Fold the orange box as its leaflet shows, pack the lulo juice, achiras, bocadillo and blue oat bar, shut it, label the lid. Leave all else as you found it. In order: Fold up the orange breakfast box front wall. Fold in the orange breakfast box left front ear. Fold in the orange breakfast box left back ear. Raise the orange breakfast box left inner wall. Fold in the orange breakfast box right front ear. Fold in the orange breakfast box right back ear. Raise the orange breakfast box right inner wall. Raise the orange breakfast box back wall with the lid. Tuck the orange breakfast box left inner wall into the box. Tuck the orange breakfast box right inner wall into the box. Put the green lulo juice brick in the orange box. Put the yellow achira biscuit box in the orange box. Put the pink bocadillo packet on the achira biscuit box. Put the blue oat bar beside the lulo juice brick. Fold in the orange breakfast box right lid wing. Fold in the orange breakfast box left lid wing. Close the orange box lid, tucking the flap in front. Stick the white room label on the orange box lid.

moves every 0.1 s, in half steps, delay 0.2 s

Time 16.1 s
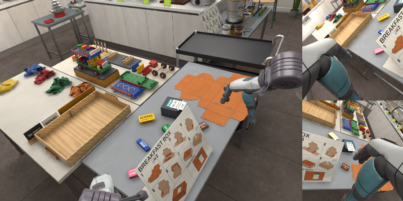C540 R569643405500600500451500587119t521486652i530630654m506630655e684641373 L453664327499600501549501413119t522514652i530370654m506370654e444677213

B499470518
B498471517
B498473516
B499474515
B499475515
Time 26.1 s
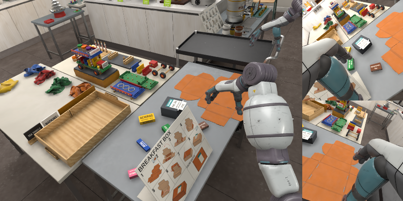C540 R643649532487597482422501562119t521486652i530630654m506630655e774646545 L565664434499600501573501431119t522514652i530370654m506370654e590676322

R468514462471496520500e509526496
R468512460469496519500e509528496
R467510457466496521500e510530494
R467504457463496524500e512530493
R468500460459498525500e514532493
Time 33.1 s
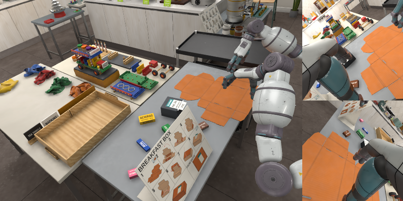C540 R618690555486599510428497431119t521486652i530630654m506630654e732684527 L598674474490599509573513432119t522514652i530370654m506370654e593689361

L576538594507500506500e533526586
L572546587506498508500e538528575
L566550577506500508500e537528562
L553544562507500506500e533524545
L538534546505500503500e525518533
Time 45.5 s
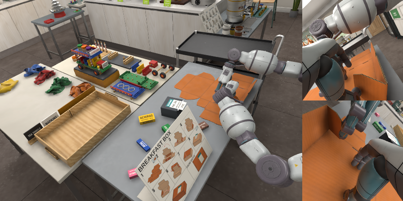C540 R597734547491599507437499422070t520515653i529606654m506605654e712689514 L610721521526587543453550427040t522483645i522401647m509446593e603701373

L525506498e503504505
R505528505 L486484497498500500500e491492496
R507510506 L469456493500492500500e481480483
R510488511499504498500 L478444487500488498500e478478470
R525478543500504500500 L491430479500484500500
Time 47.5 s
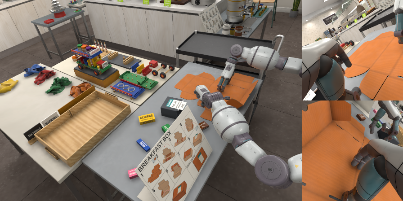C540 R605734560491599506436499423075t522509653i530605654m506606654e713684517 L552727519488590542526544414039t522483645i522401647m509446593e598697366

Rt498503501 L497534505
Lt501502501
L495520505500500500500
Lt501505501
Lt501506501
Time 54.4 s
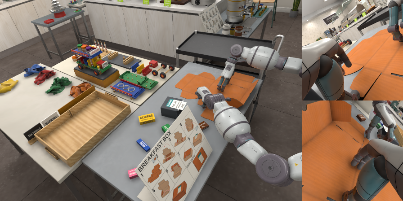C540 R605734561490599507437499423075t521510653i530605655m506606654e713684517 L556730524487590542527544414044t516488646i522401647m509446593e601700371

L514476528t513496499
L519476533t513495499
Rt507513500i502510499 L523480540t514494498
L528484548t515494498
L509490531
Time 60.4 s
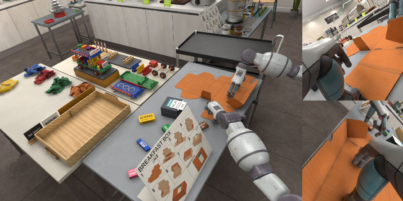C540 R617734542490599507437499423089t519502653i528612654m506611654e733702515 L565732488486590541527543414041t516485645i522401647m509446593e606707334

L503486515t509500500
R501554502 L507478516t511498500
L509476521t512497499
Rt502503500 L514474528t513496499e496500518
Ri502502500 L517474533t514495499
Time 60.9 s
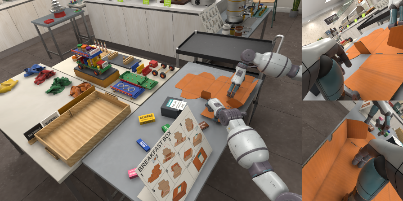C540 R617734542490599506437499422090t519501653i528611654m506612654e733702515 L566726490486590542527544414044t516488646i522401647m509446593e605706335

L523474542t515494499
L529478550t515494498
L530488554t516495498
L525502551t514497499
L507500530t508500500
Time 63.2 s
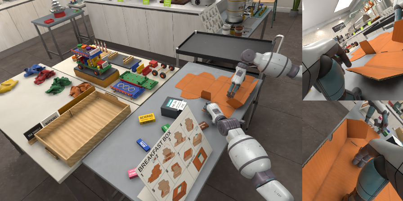C540 R617734542490599507437499423090t519502652i528612654m506613654e733702515 L562730485483584552526555421040t522484645i522401647m509446593e608708328

L505508515
L512510526
L517510533
L518502537
L521474542
L526444547
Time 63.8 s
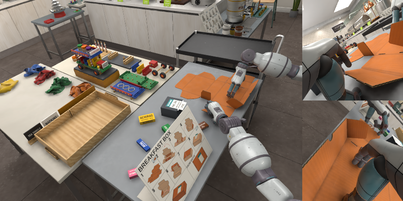C540 R617734542490599507437499423090t519502652i528612654m506613654e733702515 L565730490483584552526555421040t522484645i522401647m509446593e610712333

L527430550
L531432552t500499500
L534436557
L539444563e497498565
L543456570
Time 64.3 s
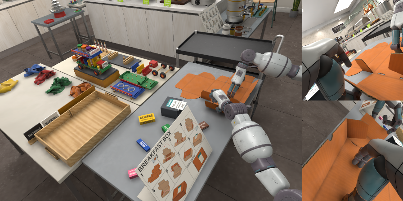C540 R617734542490599507437499423090t519502652i528612654m506613654e733702515 L574713502483584552526555421040t522484645i522401647m509446593e610713346

L546466575
L549482579
L549494581
L544508574t502500500
L534512557
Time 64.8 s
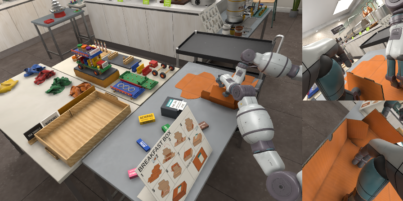C540 R617734542490599507437499423090t519502652i528612654m506613654e733702515 L588702520484584552526555420039t521483645i522401647m509446593e613714367

L504504517
R501550502499500498500t502505501i501497501m500497500 L471492475
R504528501499506498500t502508501i501494501m500496500 L444480440498500500500
R506504501498512500500t503512501i501491501m500494500 L433472425494502499500
R508478502498516500500t504521501i501485501m500493500 L432466422488510497500e431436426
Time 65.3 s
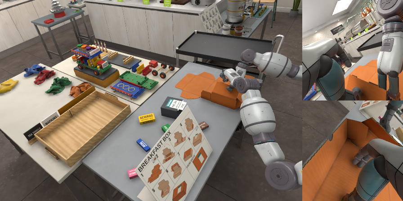C540 R617734542490599507436499423089t518503652i528613654m506611654e734703515 L590700523483584552526555420039t523483645i522401647m509446593e613714367

R510452502498516501500t504529498i500480499m500490499e522494511 L439464428482520496500e426416437
R510438500500516502500t502525497i500483498m500489499 L455466448474536498500t499500500e441422482
R508438500500516502500t500491500i501505500m500499500 L473474473467550499500e449422523
R508446502498516501500m500503501 L482482488466556496500e455420545
R507444506498518501500t499489502i500504501m500498501 L483480492468554497500
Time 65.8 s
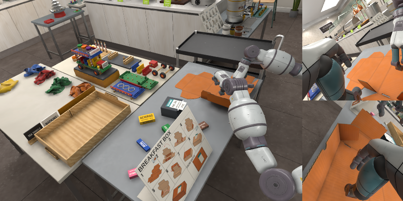C540 R619723542491599507426498433039t522534651i529589654m506598653e739702517 L576691506493591540510541409039t522483645i522401647m509446593e597695359

R508444502498516500500t500496500i500501500m500499500 L487484493474546498500
R508448500498514500500m500499500 L492488492480534497500
R504466499i500501500 L497492495488518497500
R502492499498504500500 L498498500
hold
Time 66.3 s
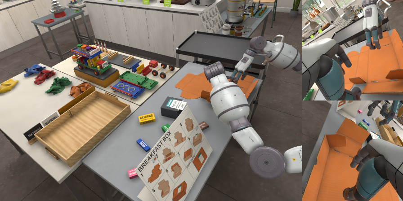C540 R621708543491599507417496445062t521517653i530599655m506599654e741699520 L573687503505598518472519406039t522483645i522401647m509446593e590681371

R500504500500500500500
hold
R500502500
L502502499
R498504500 L503500497
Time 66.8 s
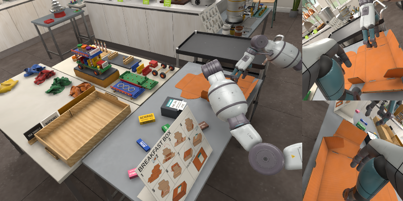C540 R622708543491599506416496445062t521517653i530599655m506599654e741700520 L573687503506598517471518406039t522483645i522401647m509446593e590681371

L503498495
hold
hold
hold
Li500499500
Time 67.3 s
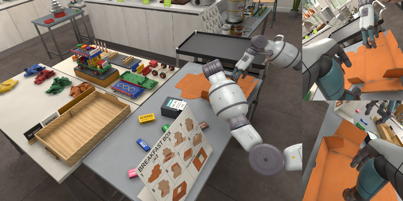C540 R621708543491599506416496445062t521517653i530599655m506599654e741700520 L574687502506598517471518406039t522483645i522401647m509446593e590681370

Lt501505503i500494504m500500507
Lt503514507i503483508m498490532
Lt500522507i504480507m497458554
Lt492522503i506478502m497430548
Lt497515500i505487499m500438524
Lt502508499i504494499
Lt503503500m500488500
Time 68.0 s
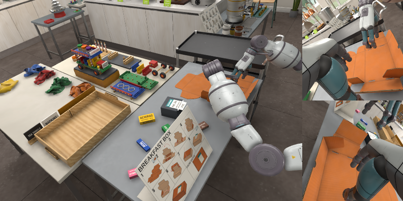C540 R621708543491599506416496445062t521517653i530599655m506599654e741700520 L574687502506598517471518406113t518510652i528371654m505382655e590681370

Lm500496500
hold
R502502499500504502500t500501500
R514504493499516506500
R526506488497528512500i500499500
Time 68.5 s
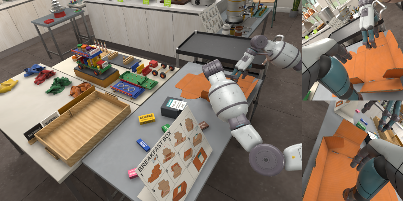C540 R621708543491599506416495446062t521517653i530599655m506599654e741700519 L574687502506598517472518406119t521513652i530370654m506370655e590681370

R539508482498542518500t500505500i500497500m500499500
R546510478497552522500t500502500i500498500m500498500
R552512473494558523500t500504500i500498500
R550512471494560525500t500499500m499500500e588582422
R550512471496560526500t500499500e574586404
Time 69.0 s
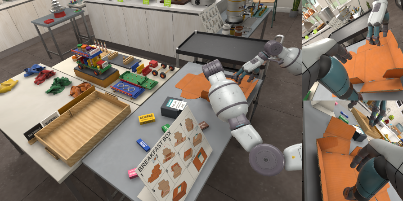C540 R631710538478597510403479484057t522520653i530597655m506597654e762716510 L574687502506598517471518406119t521513652i530370654m506370655e590681370

R551512469496562526500t500505500i500496500m500498500e559586389 Lt500501500
R551512469496562526500t500502500i500498500e540584372
R548516472496560524500t500503500i500497500m500495500e521580357
R535526482497554520500t500502500i500497500m500499500
R516536492498542516500t500499500i500499500
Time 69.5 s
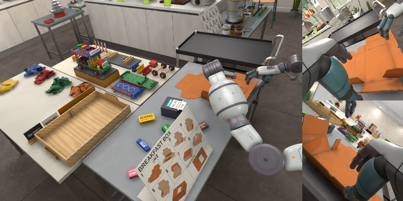C540 R644713530463590522418457538051t522523653i530594655m506595654e776738479 L574687502506598517472518406119t521514652i530370654m506370655e590681370

R495546505500522508500t500502500i500497500m500497500
R477552517502508500500t500504500i500496500m500495500
R472554522m500495500
R475546519t500504500i500496500m500495500
R486526509t499504500i500494500m500495500
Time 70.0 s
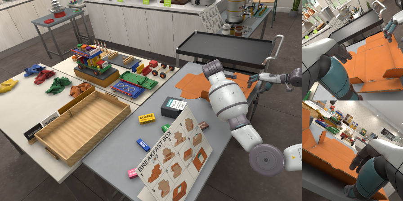C540 R643725532462588528430452553042t522526653i530588655m506590654e773745462 L574687502506598517472518406119t521514652i530370654m506370655e590681370

Ri500494500m500495500
Rt500504500i500494500m500495500
Rt500504500i500494500m500495500
Rt500504500i500494500m500495500
Rt500504500i500494500m500495500
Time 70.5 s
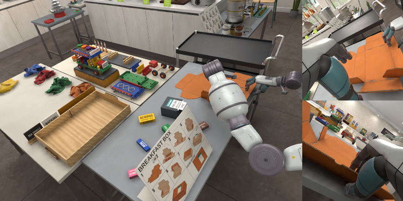C540 R641728534462588529430452553029t521532653i530580655m506582654e773745461 L574687502506598517472518406119t521514652i530370654m506370655e590681370

Rt500505500i500494500m500495500
Rt500505500i500493500m500495500
Rt500505500i500493500m500495500
Rt500505500i500493499m500495500
Rt500505500i500499499m500495500
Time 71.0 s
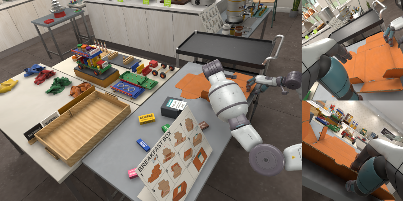C540 R641728534462588529430452553013t522539653i530570655m506574654e773745461 L574687502506598517472518406119t521514652i530370654m506370655e590681370

Rt500505500m500495500
Rt500505500m500495500
Rt500505500m500495500
Rt500503500
Rt500507498i500496499m500498499
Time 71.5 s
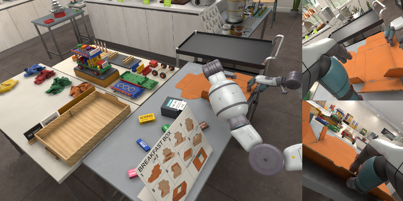C540 R641728534462588529430452553002t522545654i530569654m506567655e773745461 L574687502506598517472518406119t521514652i530370654m506370655e590681370

Rt501513495i500492497m501496497
Rt502519493i500489496m501494496
Rt502517493
R495500495500502500500t501517494i499490496m500492496
R485500476500506500500
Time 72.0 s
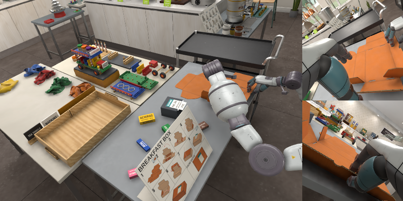C540 R641728534462588529430452553000t522548653i530566654m506567654e773745461 L574687502506598517472518406119t521514652i530370654m506370655e590681370

R473500457500508500500e475508476 L499500498
R469500449500510500500e480504489 L489500493500502500500
R470500452500512500500e481500495 L481500492502506500500
R468500453500512500500e479498495 L478500489502508500500
R468500451500510500500e478498499 L475500486500506500500
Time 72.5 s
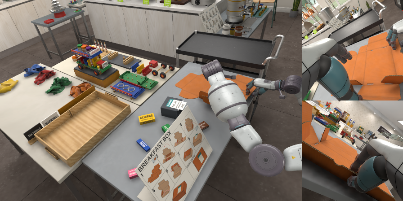C540 R634728524464588532435452558000t522548653i529566654m505566654e767747457 L572687501506598517470518406119t521514652i530370654m506370655e590681370

R468500451498510500500e477498501 L469500484500506500500
R468502451499510498500e474498504 L467500484500510500500
R468500453500510498500e471496508 L461500481500510500500
R468500453500510500500e471496510 L460502478498510500500
R468500453500510500500e469494511 L456500477500512500500
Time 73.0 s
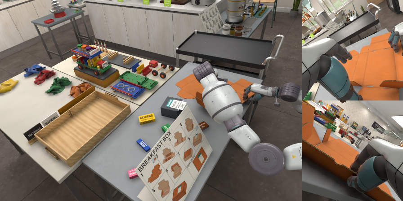C540 R626728511467588535441452565000t522548653i529567654m505565654e761746457 L563687496507598517462519409119t521514652i530370654m506370655e589678370

R471500458500510500500t501511496i500493497m501496498e471494510 L458498480500512500500
R485500476t500503499i500498499m500499499e482496506 L463500481500510500500
R496500493t500499500i500501500m500501500 L467500484500508502500
L471500485500508502500
Rt500499500m500501500 L475498486500508500500
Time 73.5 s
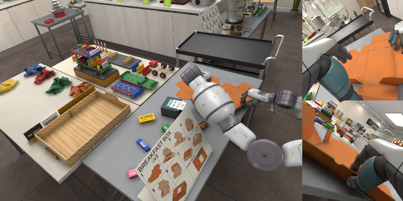C540 R620728503470588537445452569000t522547653i529568654m505566654e755745459 L552687491509598516453519414119t521514652i530370654m506370655e588674372

Ri500501500m500501500 L478500489498506500500
Rt500497500i500504500m500504500 L481500492
Rt500492500i500509500m500510500 L491500496500502502500
Rt500489500i500511500m500512500
Rt500488500i500512500m500513500 L502500500500500500500
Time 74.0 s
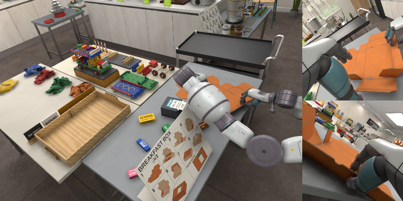C540 R620728503469588537445452569009t522542653i529573654m505572654e755745459 L547687488509598515449518416119t521514652i530370654m506370655e587671374

Rt500489500i500511500m500512500
Rt500489500i500511500m500511500
Rt500491501i500509501m500509501
Rt500495501
Rt500498500
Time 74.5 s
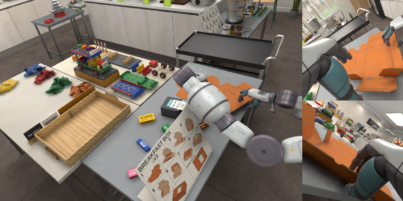C540 R620728503469588537445452569045t522525653i529591654m505591654e755745459 L547687488509598515449518416119t521514652i530370654m506370655e587671374

hold
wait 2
R503492497t500499500m500501500e499496512
R511466488e500486545
R519442482500498500500t500499500i500501500e500476570
R527430482499490498500e501476564 L500500500
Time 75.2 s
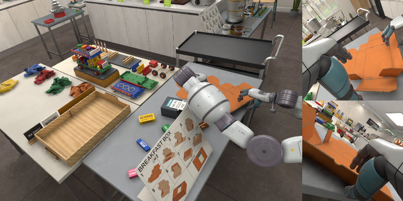C540 R621725502469588537445452568050t521523653i529593655m505594655e756744463 L547687488509598515449518416119t521514652i530370654m506370655e587671374

R534436494496476493500
R539460517495458488500e544480558
R541484536493442484500e559482547
R541494545492438484500e557482544
R539494544491438486500e558462575
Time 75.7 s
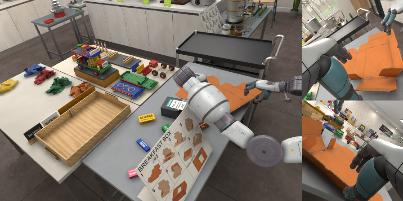C540 R630713503468591526424459551051t521522653i530594655m505594655e763738479 L547687488509598516449518416119t521514652i530370654m506370655e587671374

R539496544491438486500e564438603
R537494544491438486500e557426608
R532494538493448488500
R524494530492460492500
R512496517495478495500
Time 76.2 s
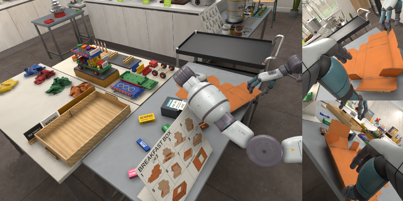C540 R640712512473596504404473504051t521522653i530594655m505594655e778723501 L547687488509598515449518416119t521514652i530370654m506370655e587671374

R504498507496492499500
R500500500498498500500
hold
R500500500
hold
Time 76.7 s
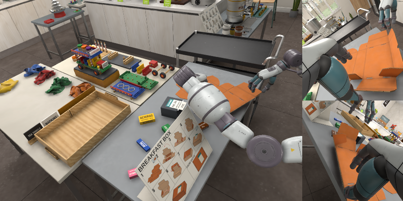C540 R642711514475597499403475495051t521522653i530594655m505594655e779720506 L547687488509598515449518416119t521514652i530370654m506370655e587671374

hold
L498498500
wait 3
Rt500499500i500502500
Rt500492501i499510501m500491496
Rt500480502i496521502m501469475
Rt500473500i493529499m502466456
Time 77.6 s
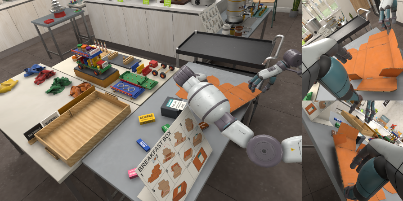C540 R642711514475597499403475495054t521520654i529598655m505591654e779720506 L547687488509598515449518416119t521514652i530370654m506370655e587671374

Rt500475497i494520497m503476451
Rt500484497i496513497m502491471
Rm501496488
Rm500499493
hold
